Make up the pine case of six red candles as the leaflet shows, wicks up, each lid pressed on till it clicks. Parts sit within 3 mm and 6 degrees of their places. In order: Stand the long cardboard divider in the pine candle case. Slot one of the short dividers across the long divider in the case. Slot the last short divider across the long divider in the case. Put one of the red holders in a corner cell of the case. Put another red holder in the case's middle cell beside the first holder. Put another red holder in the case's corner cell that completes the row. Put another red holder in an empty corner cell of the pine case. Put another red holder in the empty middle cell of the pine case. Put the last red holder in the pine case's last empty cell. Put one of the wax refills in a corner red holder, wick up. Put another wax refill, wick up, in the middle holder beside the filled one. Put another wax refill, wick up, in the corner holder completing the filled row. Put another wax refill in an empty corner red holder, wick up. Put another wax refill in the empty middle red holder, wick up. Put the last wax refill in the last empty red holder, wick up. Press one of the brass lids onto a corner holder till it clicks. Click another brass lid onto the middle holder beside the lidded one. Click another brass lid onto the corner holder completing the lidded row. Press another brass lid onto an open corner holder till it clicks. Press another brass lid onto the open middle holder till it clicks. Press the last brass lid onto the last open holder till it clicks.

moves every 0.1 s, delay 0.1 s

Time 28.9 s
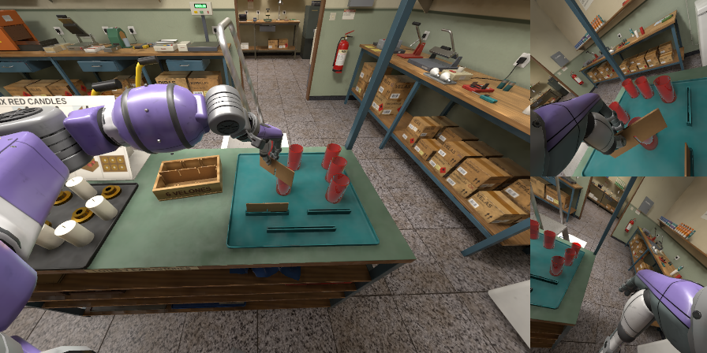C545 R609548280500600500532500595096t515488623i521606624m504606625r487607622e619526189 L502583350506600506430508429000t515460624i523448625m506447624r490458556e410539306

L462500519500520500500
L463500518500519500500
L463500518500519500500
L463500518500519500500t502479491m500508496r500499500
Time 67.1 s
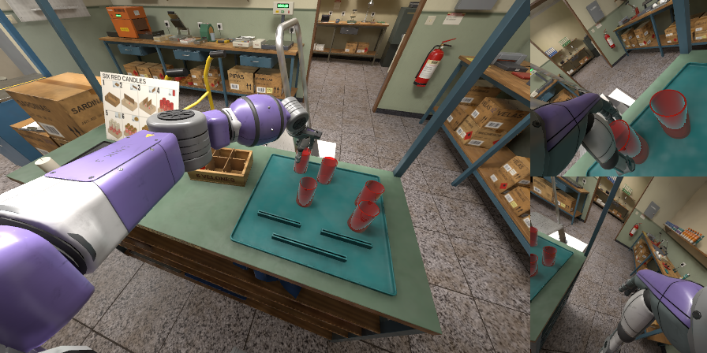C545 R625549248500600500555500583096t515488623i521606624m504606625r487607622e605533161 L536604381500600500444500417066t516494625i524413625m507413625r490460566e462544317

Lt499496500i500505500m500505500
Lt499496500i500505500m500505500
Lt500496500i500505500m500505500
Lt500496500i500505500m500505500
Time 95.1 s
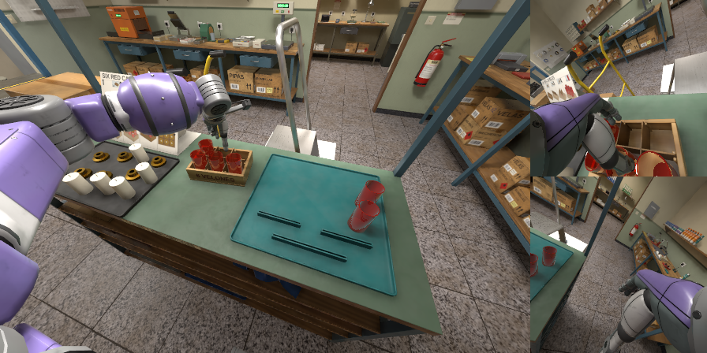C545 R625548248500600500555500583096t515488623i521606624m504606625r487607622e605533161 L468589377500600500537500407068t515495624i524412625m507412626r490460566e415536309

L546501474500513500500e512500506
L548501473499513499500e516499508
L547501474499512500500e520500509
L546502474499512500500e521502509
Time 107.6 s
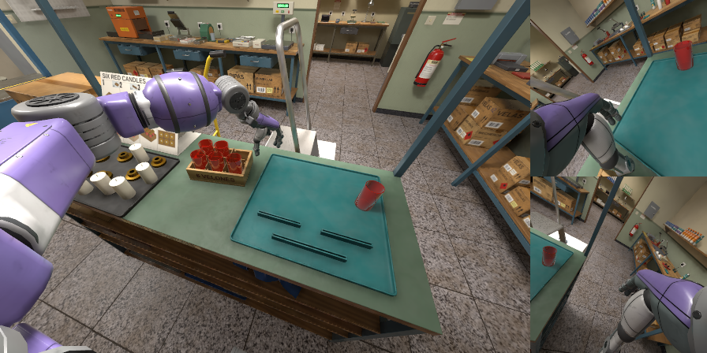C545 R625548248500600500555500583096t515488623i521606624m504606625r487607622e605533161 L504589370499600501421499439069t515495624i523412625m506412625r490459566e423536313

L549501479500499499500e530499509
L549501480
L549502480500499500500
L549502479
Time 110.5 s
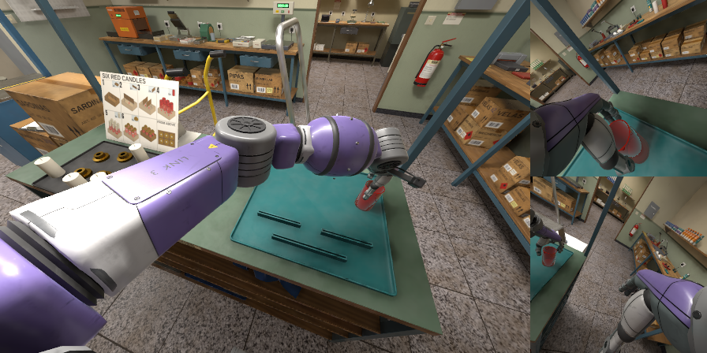C545 R625548248500600500555500583096t515488623i521606624m504606625r487607622e605533161 L583603337500600501425500434069t515495624i523412625m506412625r490459566e491543307

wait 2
Lt500495500i500505500m500505500
hold
Li500505500m500505500
Lt500496500i500505500m500505500
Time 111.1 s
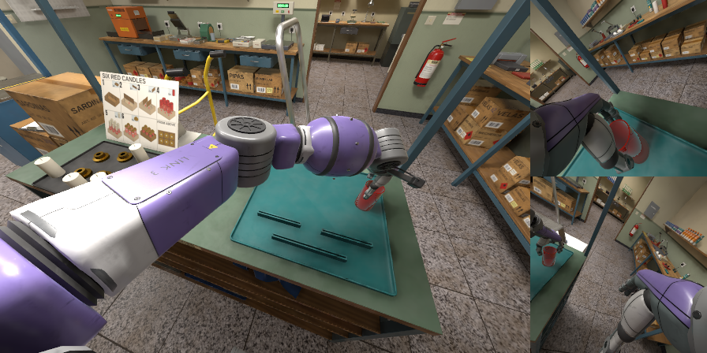C545 R625548248500600500555500583096t515488623i521606624m504606625r487607622e605533161 L583603337500600501425500434060t515491624i523416625m506416625r490459566e491543307

Lt500496500i500505500m500505500
Lt500496500i500505500m500505500
Lt500496500i500505500m500505500
Lt500496500i500505500m500505500
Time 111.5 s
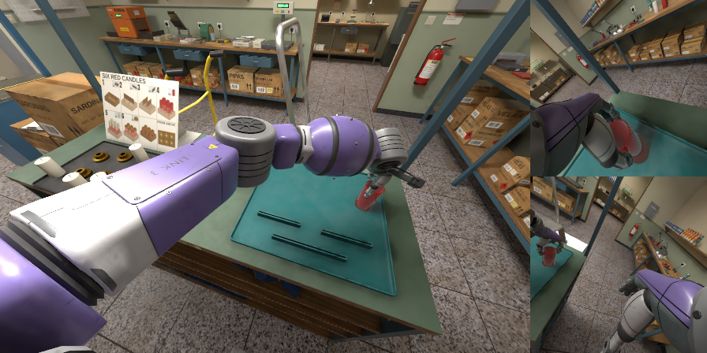C545 R625548248500600500555500583096t515488623i521606624m504606625r487607622e605533161 L583603337500600501425500434051t515487625i523422625m506422625r490459566e491543307

Lt500501500i500505500m500500499
Lt501492499i500503499m500503499
Lt501483498i500505499m500506498r500500497
Lt502476496i499508499m500510498
Li499510499r500500497
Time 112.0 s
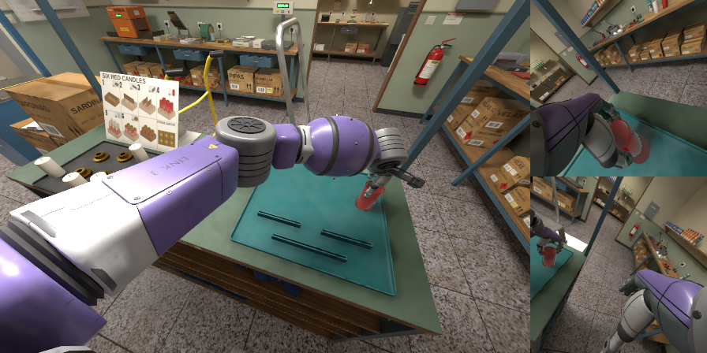C545 R625548248500600500555500583096t515488623i521606624m504606625r487607622e605533161 L583603337500600501425500434048t515486624i524423625m506423625r490459564e491543307

Lt501478496i499512498m499512497r500500497
L499495500
L498485501r500500497
L489477505m500512497r500500497
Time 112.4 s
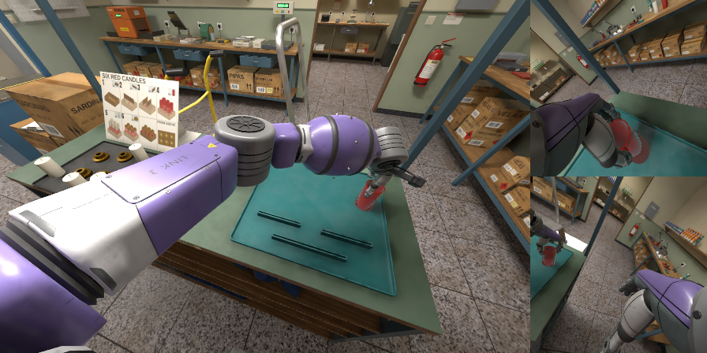C545 R625548248500600500555500583096t515488623i521606624m504606625r487607622e605533161 L583600337500600501425500434047t515485624i524424625m506424625r490459560e490542308

L475475511
L462480517499501500500t502478496r500499497
L455486521e455490517
L451490522500502500500e452491515
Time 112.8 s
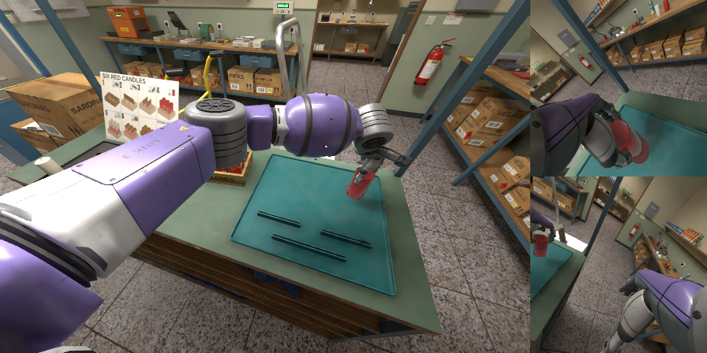C545 R625548248500600500555500583096t515488623i521606624m504606625r487607622e605533161 L571592343500600501424500435046t515485624i524424625m505424625r490459557e480538313

L450490522r500499499e452493511
L450491522e454495507
L450491523499501501500e456495504
L450491523499502501500e457496501
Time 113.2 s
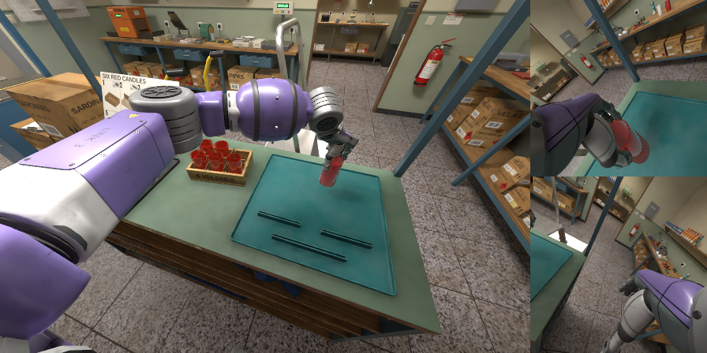C545 R625549248500600500555500583096t515488623i521606624m504606625r487607622e605533161 L546588354500600501423501436046t515485624i524424625m505424625r490458556e455535319

L450490523e459495499
L451490522500501500500e462495496
L451492522500502500500e463497494
L450491522e465496493
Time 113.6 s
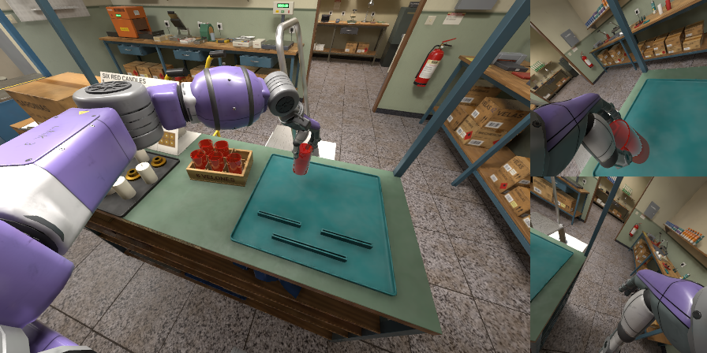C545 R625549248500600500555500583096t515488623i521606624m504606625r487607622e605534161 L528584363500600501422501438046t515485624i524424625m505424625r490458556e441534318

L450491523499501500500
L451490523499501500500
L450491523
L450491522500501501500
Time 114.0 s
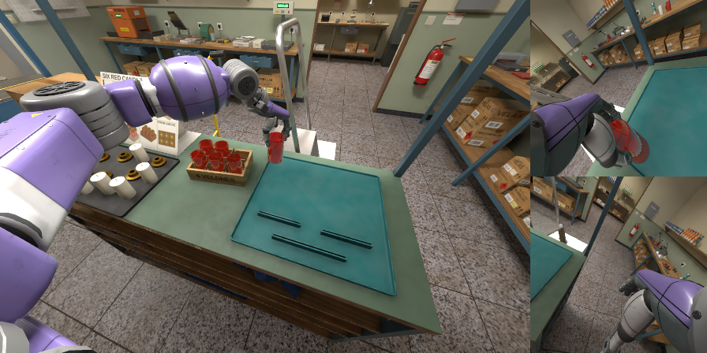C545 R625549248500600500555500583096t515488623i521606624m504606625r487607622e605533161 L506580372500600500420500440046t515485624i524424625m505424625r490458556e427533315

L449490523500502500500
L453491521e485496493
L453492521500501501500e488495494
L463496517e494498497
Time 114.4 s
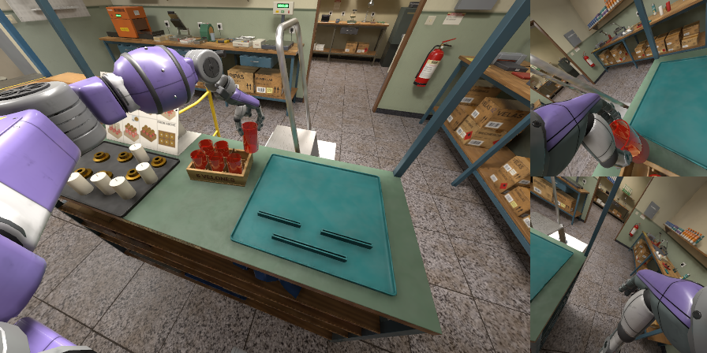C545 R625549248500600500555500583096t515488623i521606624m504606625r487607622e605534161 L485576382500600500419500441046t515485624i524424625m505424625r490458556e419532311

L475502512
L487505507500500500500
L494504503
Lt501478496i497512498m501511497r500499500
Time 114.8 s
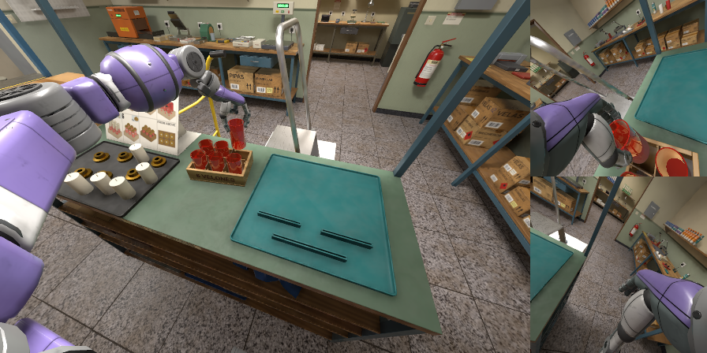C545 R625549248500600500555500583096t515488623i521606624m504606625r487607622e605533161 L475577386500600500419500442046t515485624i524424625m505424625r490458556e417532310

hold
hold
hold
L500510501501500500500
L501521501502500500500
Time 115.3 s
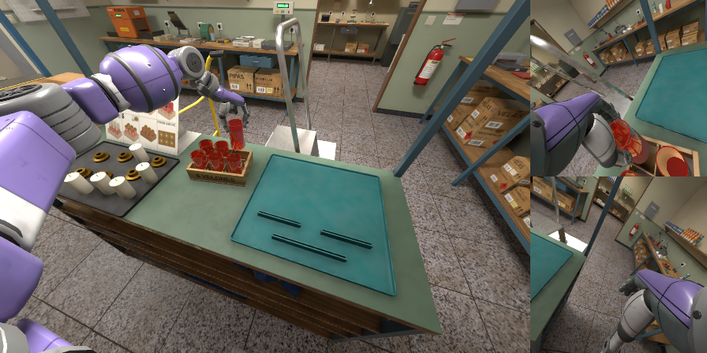C545 R625549248500600500555500583096t515488623i521606624m504606625r487607622e605533161 L475577387500600501419500442046t515485624i523424625m506424625r490457556e417532310

L500533500
L500537500
L500539500
L500535500
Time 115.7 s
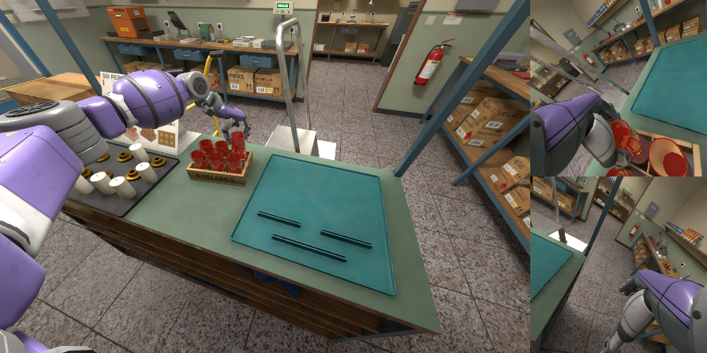C545 R625549248500600500555500583096t515488623i521606624m504606625r487607622e605533161 L475592387500600502419501442046t515485624i523424625m506424625r490457556e417538310

L501526500e504508500
L501518500
L500508501
L500504499
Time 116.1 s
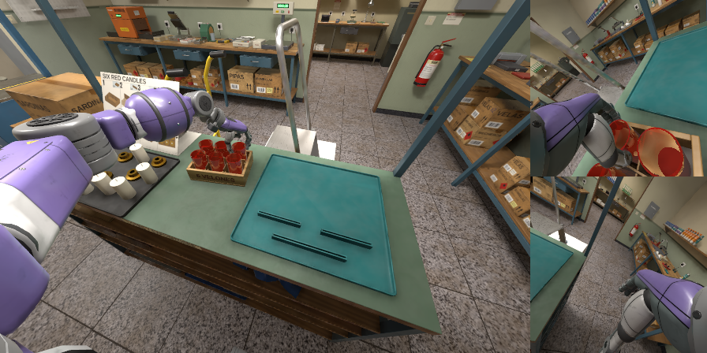C545 R625549248500600500555500583096t515488623i521606624m504606625r487607622e605533161 L475602387500600502419501442046t515485624i523424625m506424625r490457556e419543310

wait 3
L499502500t500489499i499506499m501506499
Lt501500500i500501500m500501500
Lt500501500i500499500m500499500
Lt500501500i500498500m500498500
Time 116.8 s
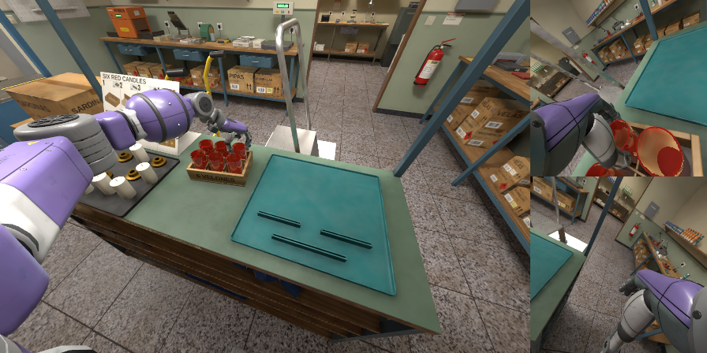C545 R625549248500600500555500583096t515488623i521606624m504606625r487607622e605534161 L475602387500600502419501442048t515487624i524423625m506423625r490457556e419543310

Lt500501500i500498500m500498500
Lt500502500i500497500m500497500
Lt500504500i500495500m500495500r500502504
Lt500502500r500501505
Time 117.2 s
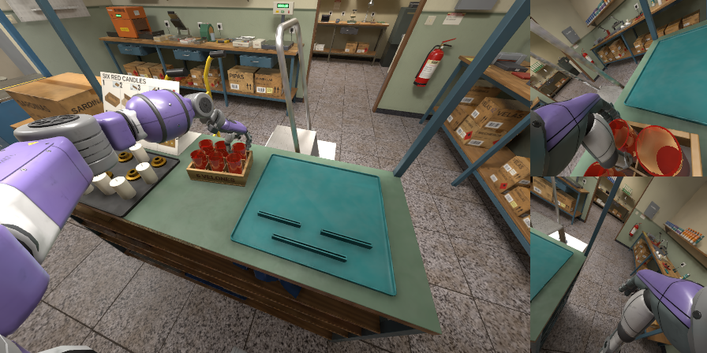C545 R625549248500600500555500583096t515488623i521606624m504606625r487607622e605533161 L475603387500600502419501442053t515488624i524420625m506420625r490457556e419543310

Lr500501505
Lr500501505
R497500506500499500500 L500495500r500501505
R492500515500498500500 L500486500r500501504
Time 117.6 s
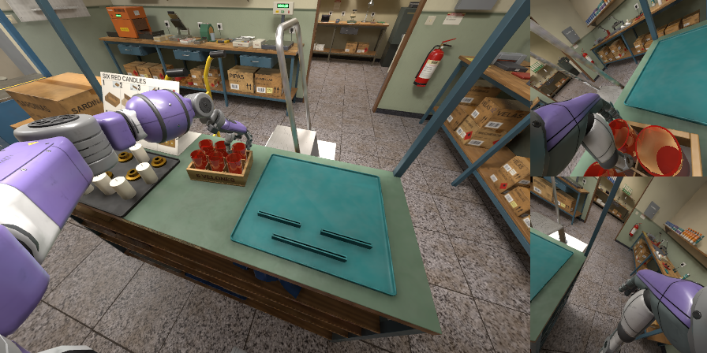C545 R625549249500600500555500583096t515488623i521606624m504606625r487607622e605533161 L475603387500600502419501442058t515490624i524417625m506417625r490459563e419543310

R487500527500497500500 L499477502500498500500
R481500539500496500500 L497471504500495500500
R478500546500495500500 L493476507499491500500
R476500549500494500500 L491485510499487500500
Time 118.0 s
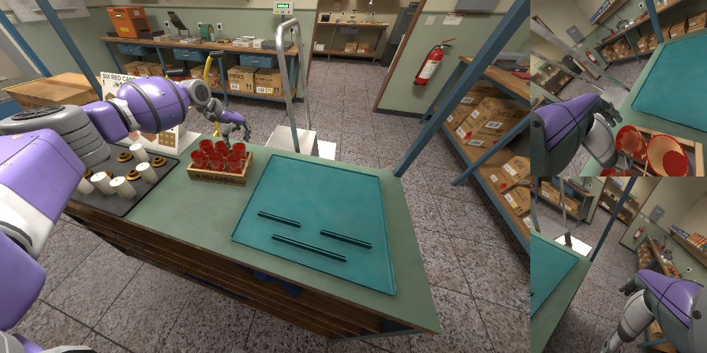C545 R618549262500600500551500586096t515488623i521606624m504606625r487607622e611530170 L474592388500600502422501438058t515490624i524417625m506417625r490459565e417540310

R475500551500494500500 L489495512499484500500
R475500550500494500500 L488500512500483500500
R475500550501494500500 L488502512500483500500
R476500549501494500500 L489503512500484500500e501495501
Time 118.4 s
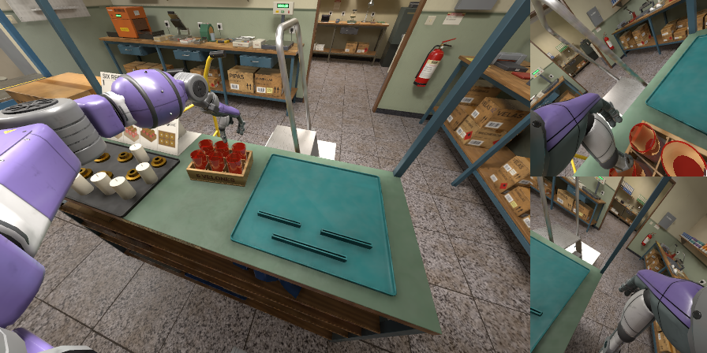C545 R606549287500600499542501591096t515488623i521606624m504606625r487607622e621525198 L468590394500600501442500419058t515490624i524417625m506417625r490459566e417537310

R477500548501494500500e503492551 L489503511500484500500
R477500546501494500500e499490548 L489503511500485500500
R481499539501496499500e497494541 L491502510500487500500
R486501528500497500500e497498529 L493504507500489500500
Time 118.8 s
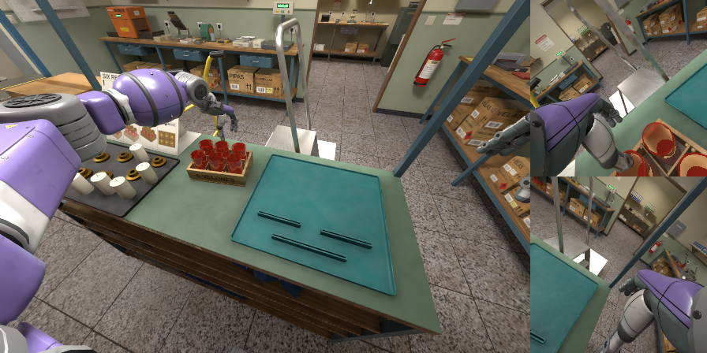C545 R597549306500600499534501594096t515488623i521606624m504606625r487607622e621522218 L464592398500600500461500408058t515490624i524417625m506417625r490459566e418535311

R492499517501498500500 L495501505500493500500
R497499507 L498500502500497500500
R499500501
hold
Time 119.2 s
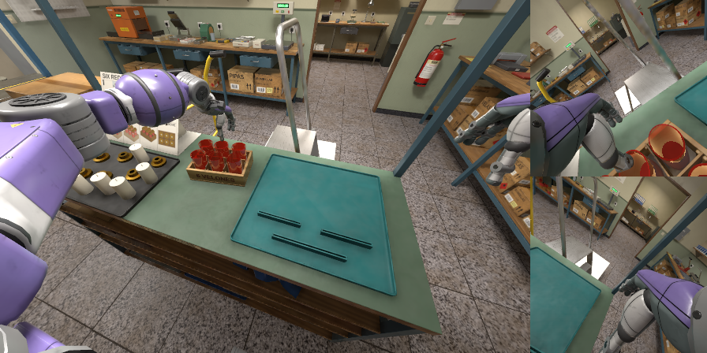C545 R595548311500600500533500595096t515488623i521606624m504606625r487607622e621521223 L462592399500600500467500405058t515490624i524417625m506417625r490459566e419535311

hold
B500501501
B500503503
L499500500 B501507506
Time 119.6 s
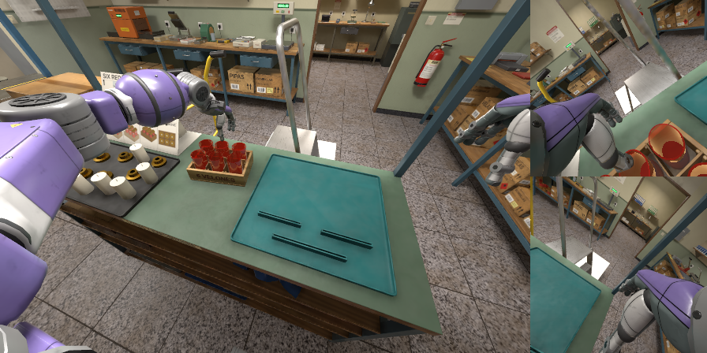C545 R595549311500600500533500594096t515488623i521606624m504606625r487607622e621521223 L462592399500600500467500406058t515490624i524417625m506417625r490459566e419535311

B502512510
B502516514
B502519518
B502522521
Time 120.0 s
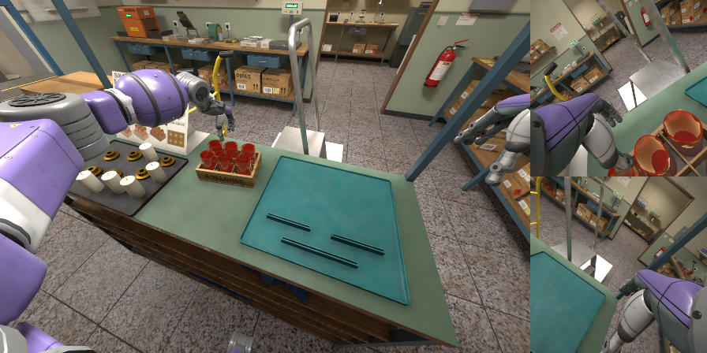C545 R595549311500600500533500595096t515488623i521606624m504606625r487607622e622521222 L462592399500600500467500406058t515490624i524417625m506417625r490459566e420535311

B502525523
B503529526
B503531528
B503533530
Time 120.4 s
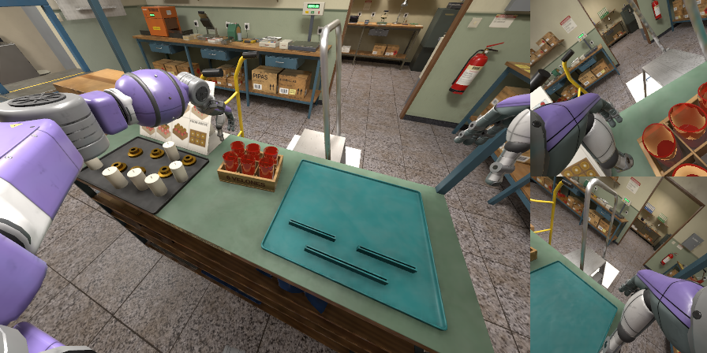C545 R595549311500600500533500595096t515488623i521606624m504606625r487607622e622521221 L462592399500600500467500406058t515490624i524417625m506417625r490459566e421535311

B503535532
B504536533
B504538535
B503539536
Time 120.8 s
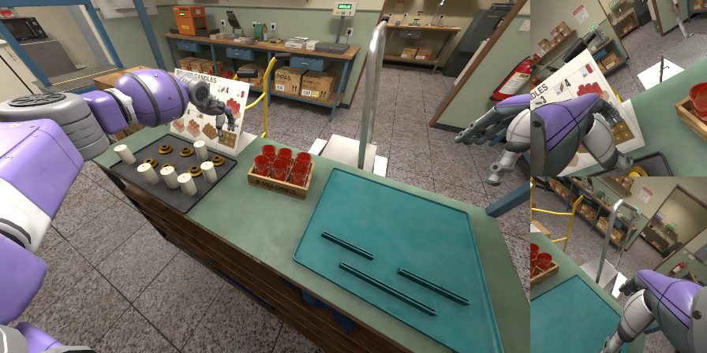C545 R595548311500600500533500594096t515488623i521606624m504606625r487607622e622521220 L462592399500600500467500406058t515490624i524417625m506417625r490459566e422535311

B503538535
B503538535
B504538535
B504537534
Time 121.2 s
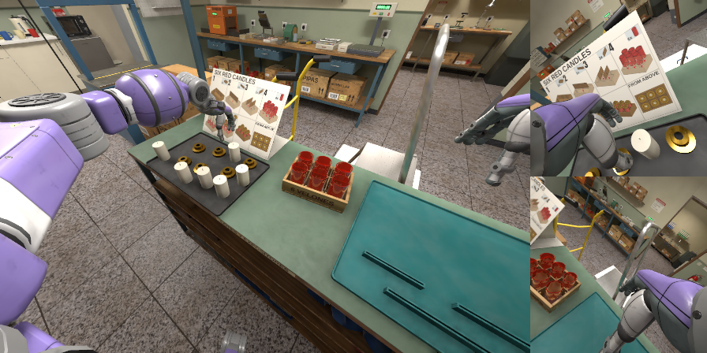C545 R595549311500600500533500594096t515488623i521606624m504606625r487607622e622521221 L462592400500600500467500406058t515490624i524417625m506417625r490459566e422535311

B503536533
B503535532
B503532529
B503530527
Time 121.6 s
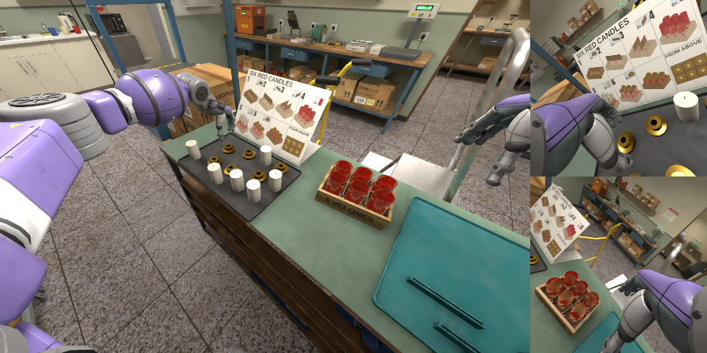C545 R595548311500600500533500594096t515488623i521606624m504606625r487607622e623521221 L462592399500600500467500406058t515490624i524417625m506417625r490459566e422535311

B503527525
B502524522
B502521520
B502517516
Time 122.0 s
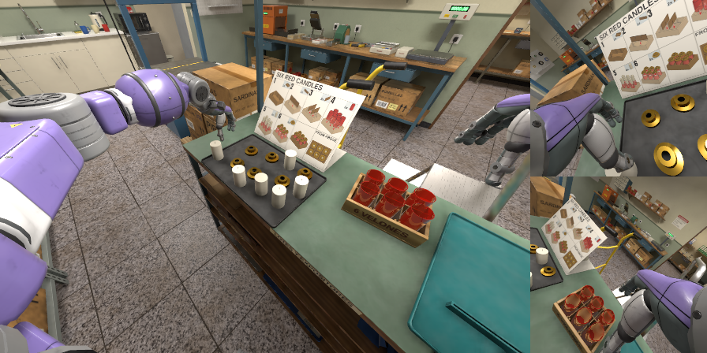C545 R595548311500600500533500594096t515488623i521606624m504606625r487607622e622521221 L462592399500600500467500406058t515490624i524417625m506417625r490459566e421535311

B502514513
B501510509
B501507506
hold
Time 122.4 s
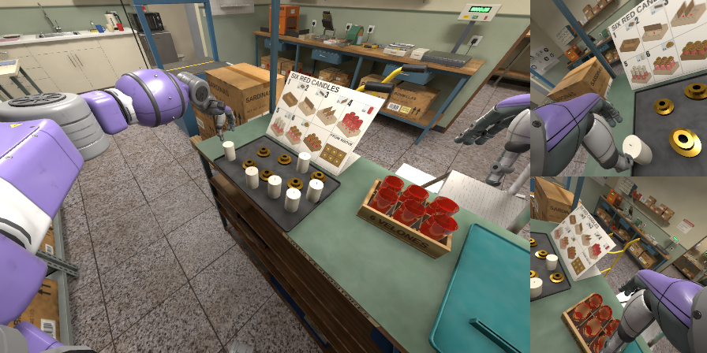C545 R595548311500600500533500594096t515488623i521606624m504606625r487607622e621521222 L462592399500600500467500406058t515490624i524417625m506417625r490459566e420535311

hold
hold
hold
hold
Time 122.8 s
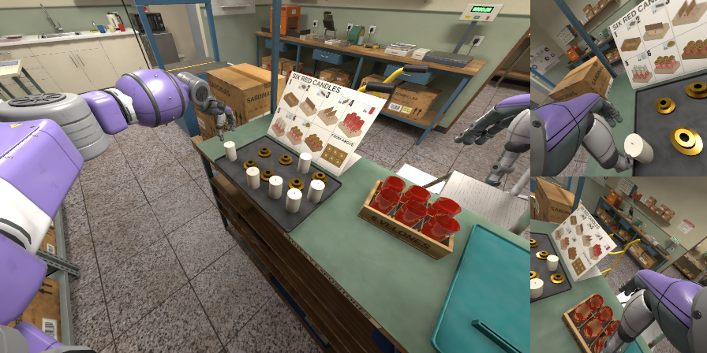C545 R595549311500600500533500594096t515488623i521606624m504606625r487607622e620521223 L462592399500600500467500406058t515490624i524417625m506417625r490459566e419535311

hold
L501508500
L503517501
L502524501
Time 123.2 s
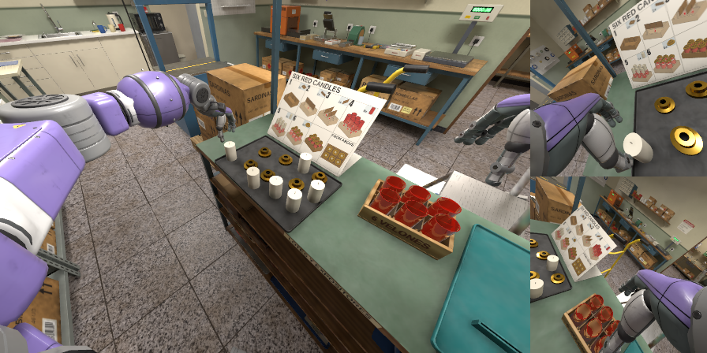C545 R595548311500600500533500594096t515488623i521606624m504606625r487607622e621521223 L463594399500600500467500406058t515490624i524417625m506417625r490459566e419536311

L501526501
L500523500
L500516500
L501508500
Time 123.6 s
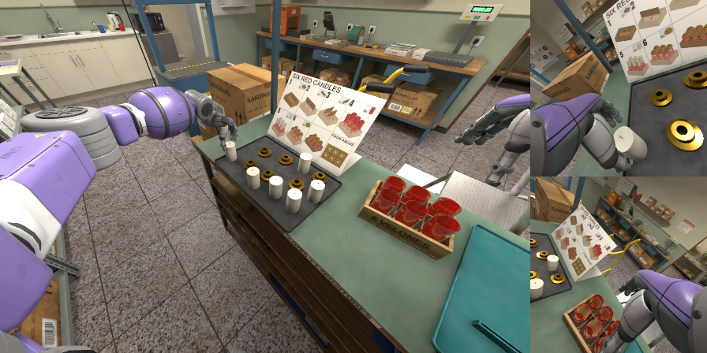C545 R595548311500600500533500594096t515488623i521606624m504606625r487607622e621521223 L463604400500600500467500406058t515490624i524417625m506417625r490459566e422541311

L501504499
hold
hold
hold
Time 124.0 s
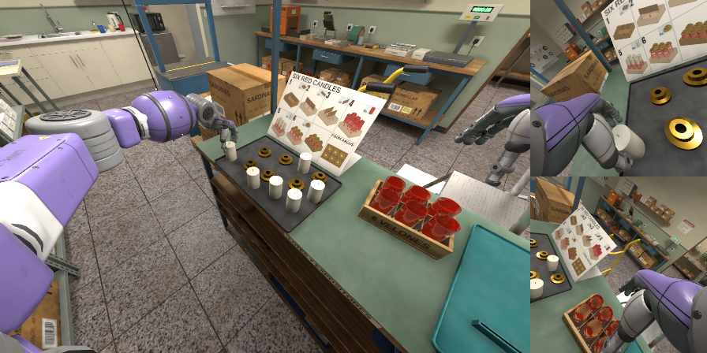C545 R595548311500600500533500594096t515488623i521606624m504606625r487607622e621521223 L463606400500600500467500406058t515490624i524417625m506417625r490459566e422542312

Lt500495500i500505500m500505500
hold
Lt500495500i500505500m500505500
Lt500496500i500505500m500505500
Lt500496500i500505500m500505500
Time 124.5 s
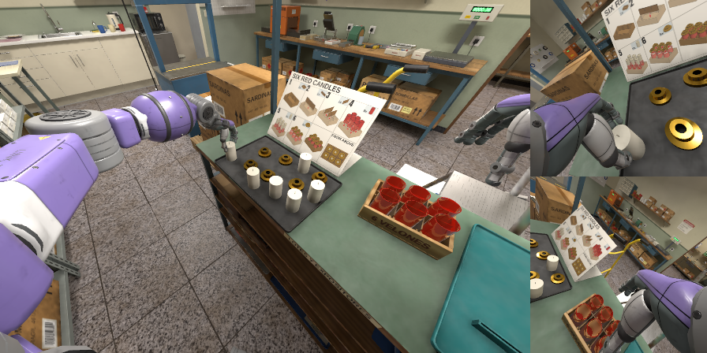C545 R595548311500600500533500594096t515488623i521606624m504606625r487607622e621521223 L463606400500600500467500406049t515485624i524422625m506422625r490459566e422542312

Lt500496500i500505500m500505500
Lt500496500i500505500m500505500
Lt500501500i500505500m500505500
Lt500499500i500501500m500501500
Lt500493499i500501499m500501499
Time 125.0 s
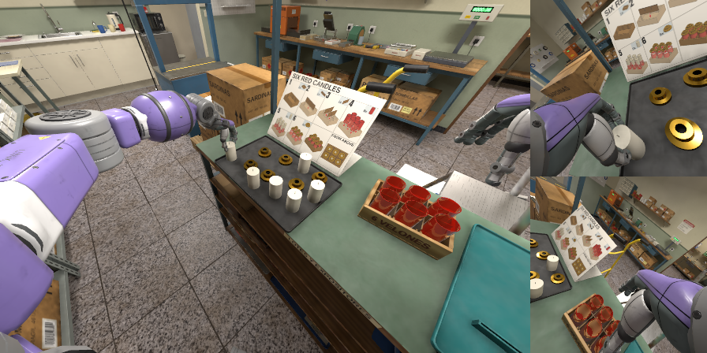C545 R595548311500600500533500594096t515488623i521606624m504606625r487607622e621521223 L463606400500600500467500406041t515483625i524428626m506427625r490459566e422542312

Lt501486498i499502499m500503499r500500497
Lt501485497i499505499m500505498
Lm500506498
Li499508499m500508498r500500497
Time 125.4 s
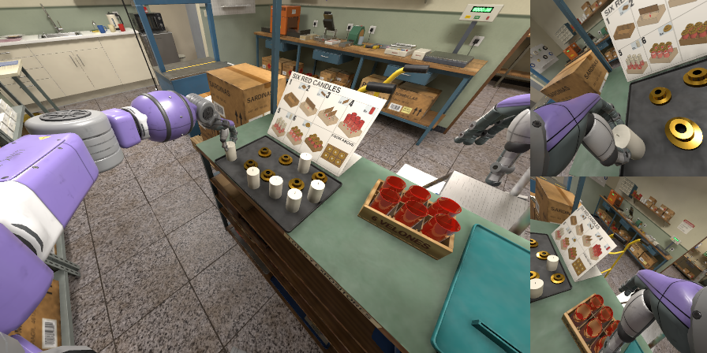C545 R595548311500600500533500594096t515488623i521606624m504606625r487607622e621521223 L463606400500600500467500406039t515481624i524427625m506427625r490459563e422542312

L500495500t501488498
L500487500r500500497
L505477495
L511470487t501487498i500506499m500506498r500499497
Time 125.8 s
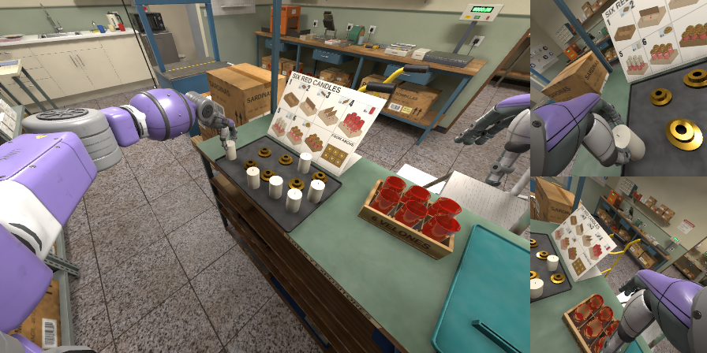C545 R595548311500600500533500595096t515488623i521606624m504606625r487607622e621521223 L463603399500600500467500406038t515481624i524428625m506428625r490459560e421541311

L519469480e487482496
L526472473e489483496
L529475469i499506499r500499498e492487497
L530475468e494489497
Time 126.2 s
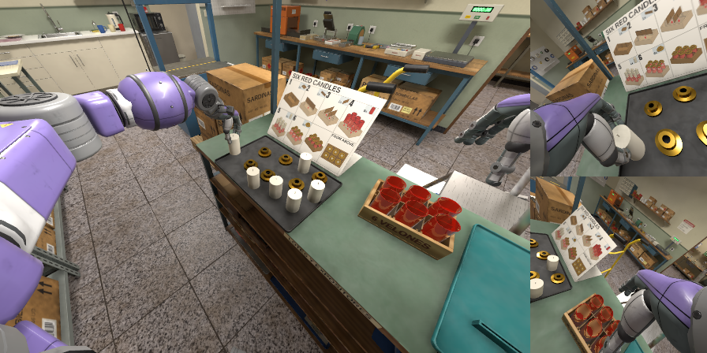C545 R595548311500600500533500594096t515488623i521606624m504606625r487607622e621521223 L471591391500600500467500406038t515481624i524428625m506428625r490458558e416534310

L529478468e499491500
L529477470e501490501
L525481474
L519486480499500500500
